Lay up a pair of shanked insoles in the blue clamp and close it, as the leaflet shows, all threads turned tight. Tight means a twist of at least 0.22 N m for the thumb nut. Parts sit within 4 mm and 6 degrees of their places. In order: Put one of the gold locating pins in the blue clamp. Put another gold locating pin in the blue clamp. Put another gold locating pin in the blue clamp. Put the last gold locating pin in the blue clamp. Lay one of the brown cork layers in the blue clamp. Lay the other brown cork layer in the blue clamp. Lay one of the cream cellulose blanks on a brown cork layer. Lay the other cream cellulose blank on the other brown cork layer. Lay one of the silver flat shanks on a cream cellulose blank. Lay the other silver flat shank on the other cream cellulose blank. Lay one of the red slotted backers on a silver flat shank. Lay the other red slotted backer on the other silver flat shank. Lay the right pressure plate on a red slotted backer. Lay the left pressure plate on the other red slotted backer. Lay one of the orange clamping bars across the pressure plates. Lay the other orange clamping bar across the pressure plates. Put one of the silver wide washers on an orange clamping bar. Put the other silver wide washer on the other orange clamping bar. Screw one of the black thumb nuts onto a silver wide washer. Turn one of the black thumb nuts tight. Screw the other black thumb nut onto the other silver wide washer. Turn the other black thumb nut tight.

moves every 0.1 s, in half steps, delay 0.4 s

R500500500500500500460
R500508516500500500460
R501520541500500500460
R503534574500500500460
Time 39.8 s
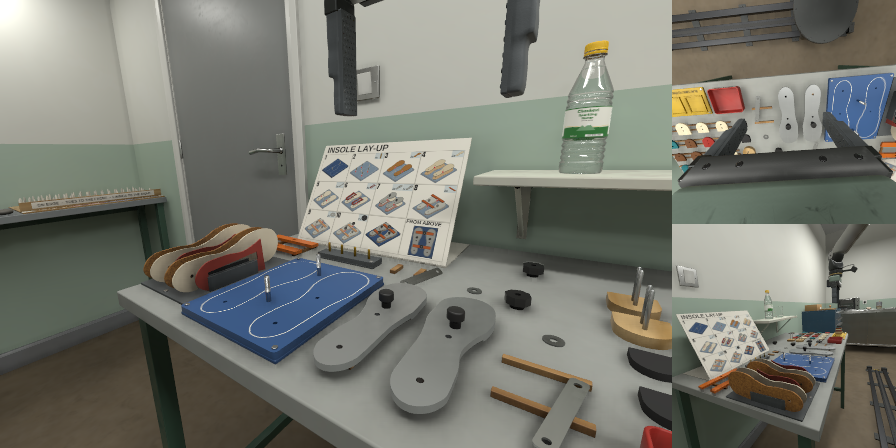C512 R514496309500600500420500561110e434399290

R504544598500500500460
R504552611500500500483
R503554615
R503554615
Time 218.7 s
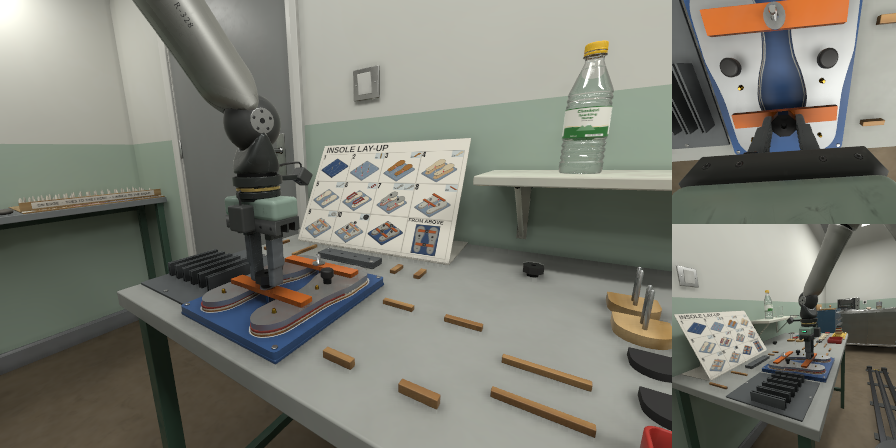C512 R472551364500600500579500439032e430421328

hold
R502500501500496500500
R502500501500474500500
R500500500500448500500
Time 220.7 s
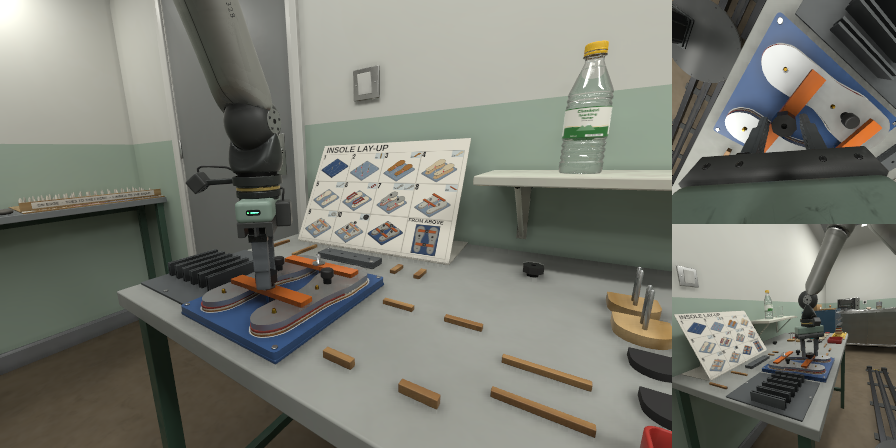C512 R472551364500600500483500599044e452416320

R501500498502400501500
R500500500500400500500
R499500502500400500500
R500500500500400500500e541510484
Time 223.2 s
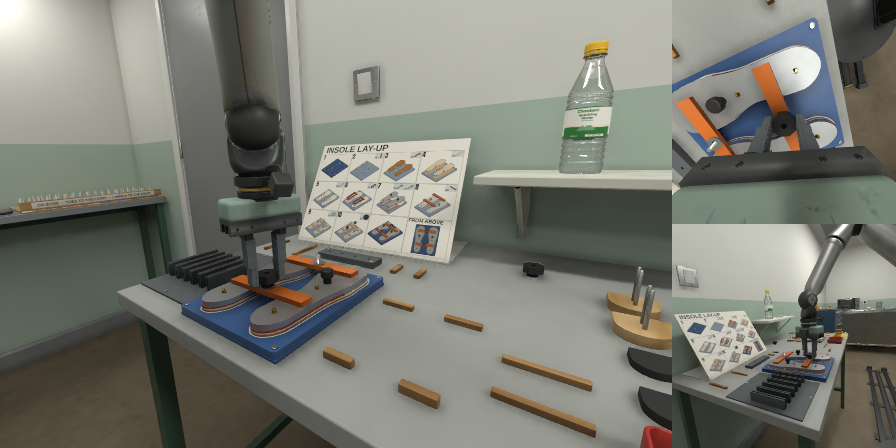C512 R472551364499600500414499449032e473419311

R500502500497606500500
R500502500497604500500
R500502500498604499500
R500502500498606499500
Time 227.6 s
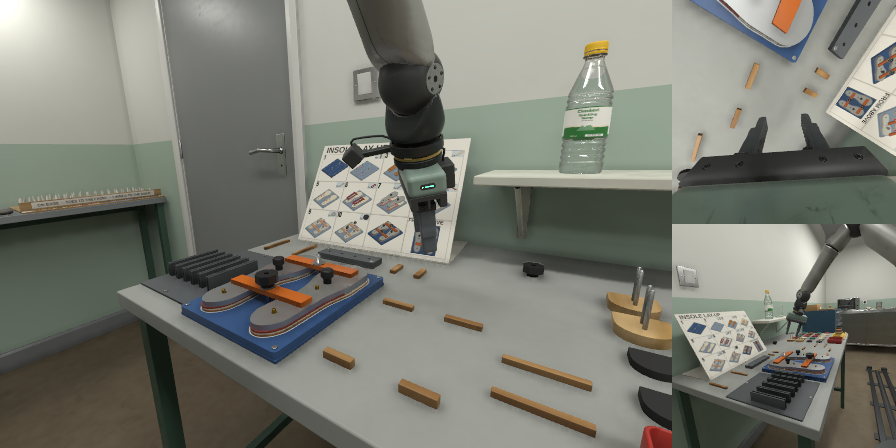C512 R537538369520593530499469595048e479419306

R585498506498448468500
R583498505498450468500
R581500508498450468500
R577514505496454469500
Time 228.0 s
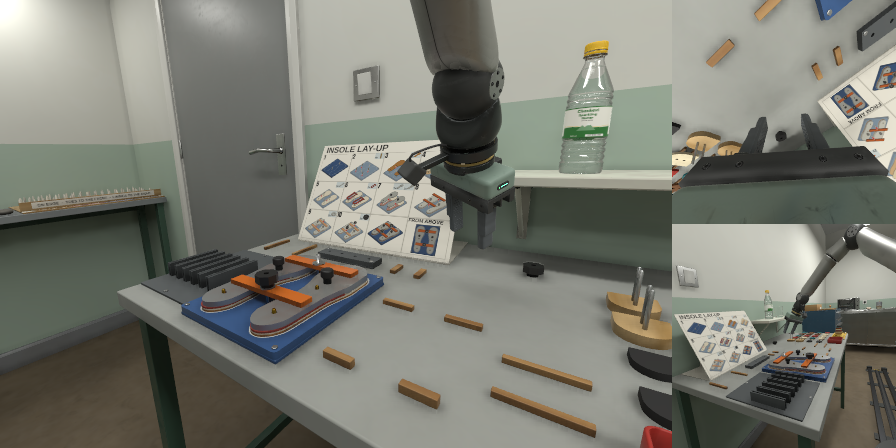C512 R555538370524589539455475586048e493425298

R568532508497460475500
R554550525500476484500
R545562540
R533556549
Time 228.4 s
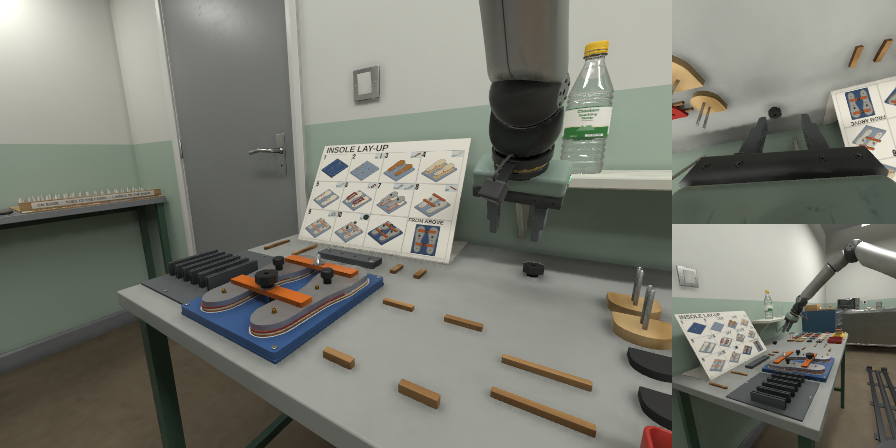C512 R574538372529583547422492562048e506435290

R531544545500500500500
R527534540
R524530534
R514516521
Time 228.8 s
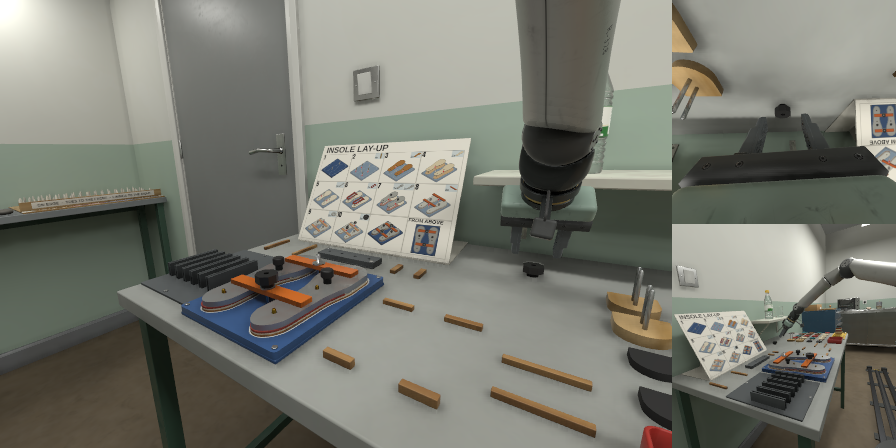C512 R585549378529581551413500550048e515452290

hold
hold
hold
R503514505
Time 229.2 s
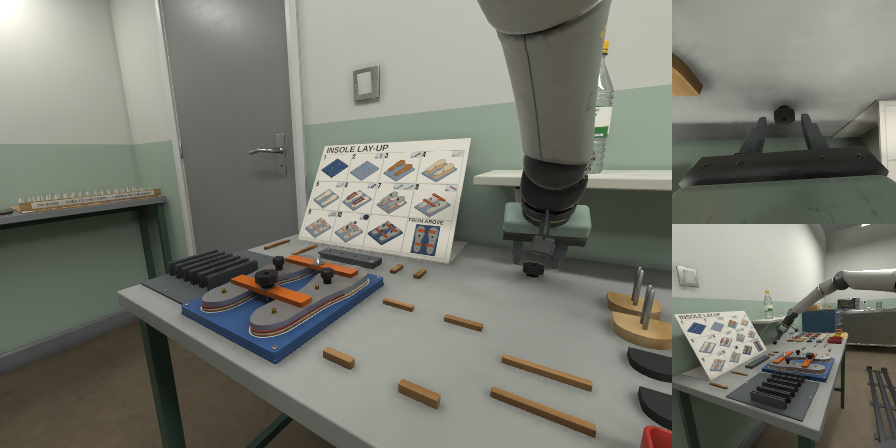C512 R591556386529581551413500549048e517467298

R508526512
R509528515
R506518512
hold
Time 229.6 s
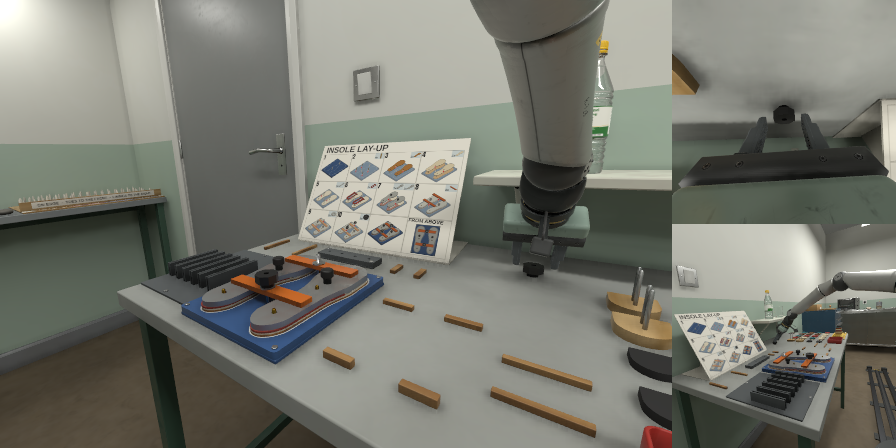C512 R591556386529581551413500550048e517468299

hold
hold
hold
R500500500500500500460
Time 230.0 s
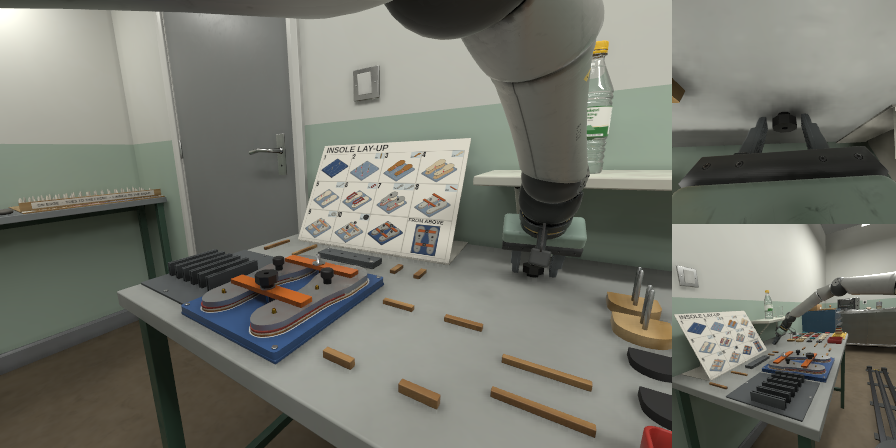C512 R592562389529581551413500549048e517475301

R500500500500500500460
R500500500500500500467
hold
R500498497
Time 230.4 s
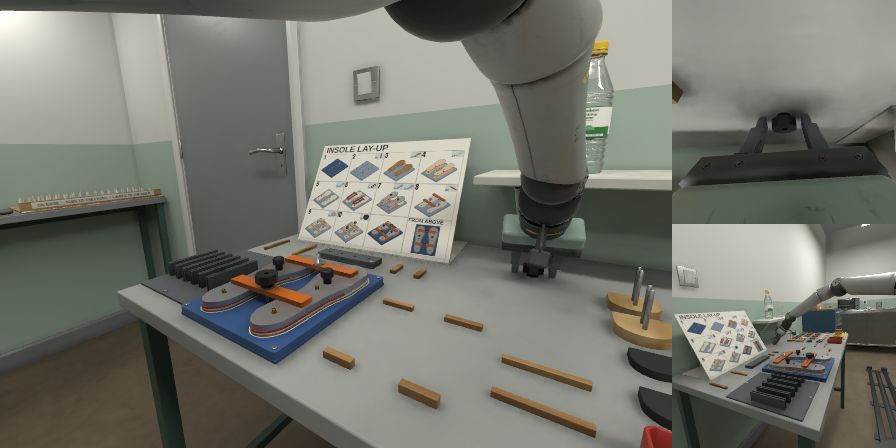C512 R592562389529581551413500550047e517475302

R496484489
R488468480
R481456472e502440466
R476452463
R461446443
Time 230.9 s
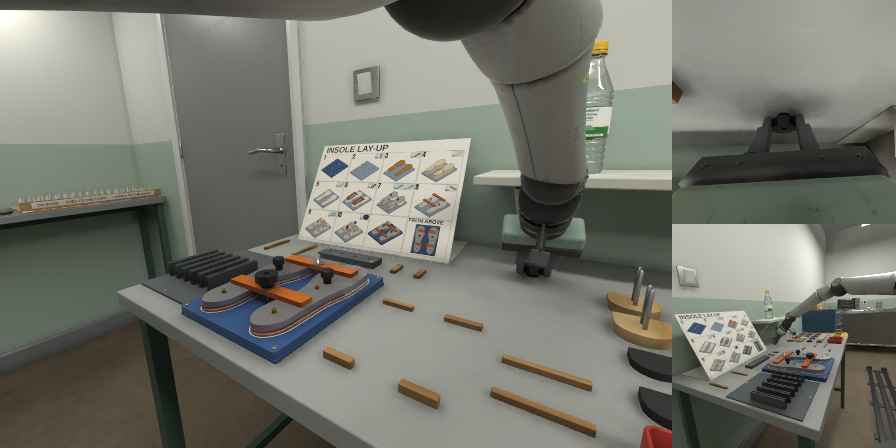C512 R592561389529581551413500550032e517475301

R442442431500498500500
R432434451500488500500
R424434486499472502500
R403458513499454502500
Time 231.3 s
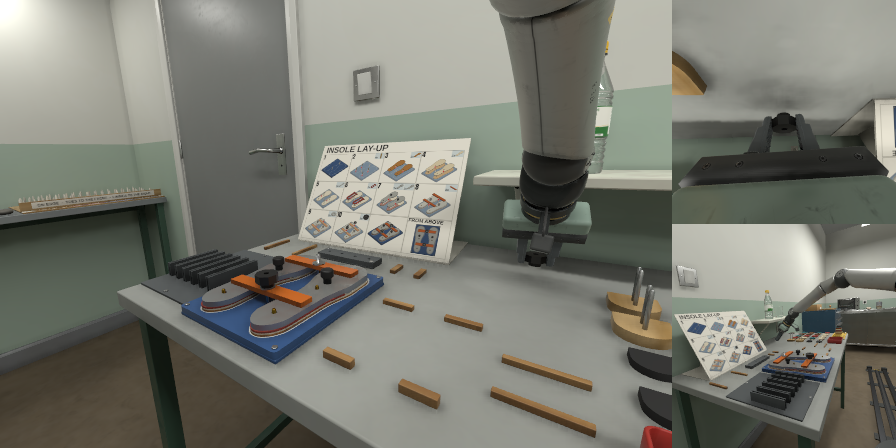C512 R589553383529581551413500550032e517462295

R385486526499442502500
R376500532502438501500
R373500532502436501500
R372500529500434500500
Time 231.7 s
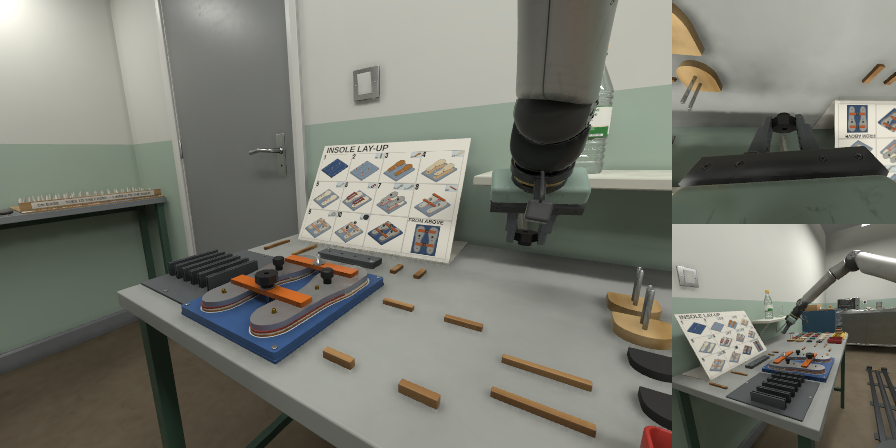C512 R574539373525581554409501541032e513443281

R374502528499434502500
R375500526500436503500
R373500525502438501500
R373500525500436500500
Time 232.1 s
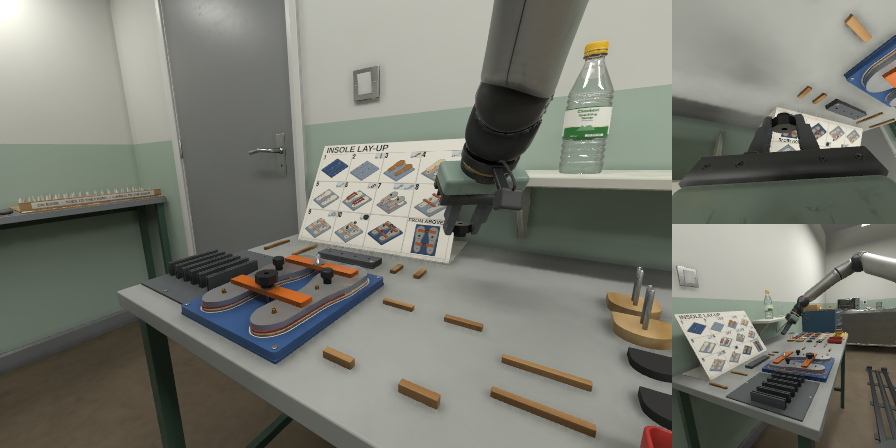C512 R548537379499581559400501497032e516445273

R377502523500436500500
R380510520500438500500e504538549
R390520517499444502500
R429536513499464502500
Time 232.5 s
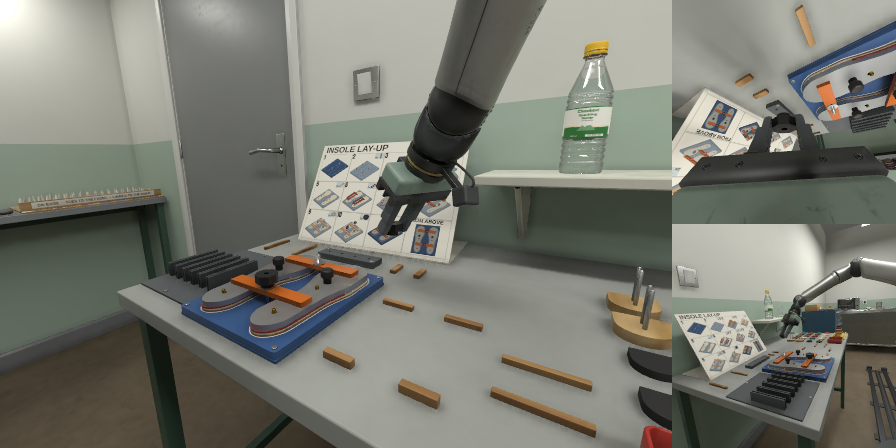C512 R520537384471581551413500451032e519451274

R472548506500486500500
R493534499
R498512499500500500500
hold
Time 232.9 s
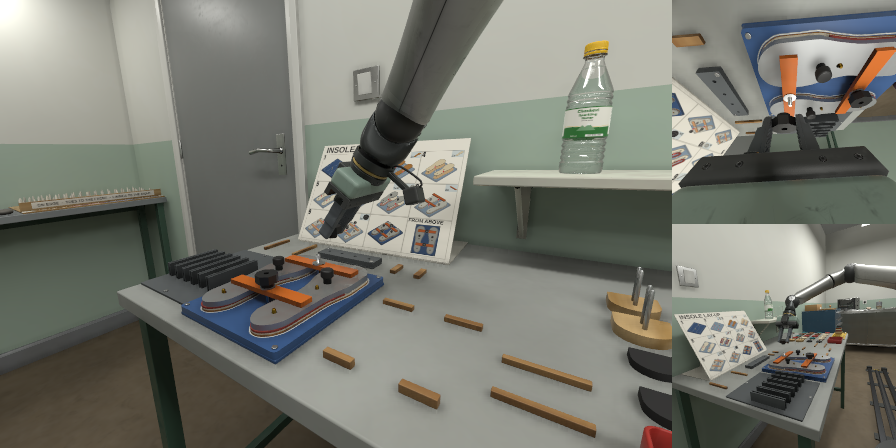C512 R494539388451581532445500417032e519458285

hold
hold
hold
R502504501
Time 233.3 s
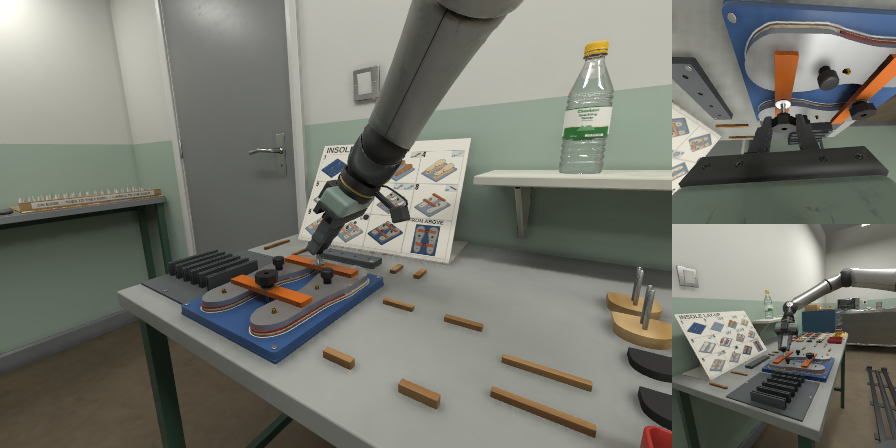C512 R490546389449581529450500413032e520463289

R500510503
R499512502
R500514500
R500512500
R500510500
R500506500
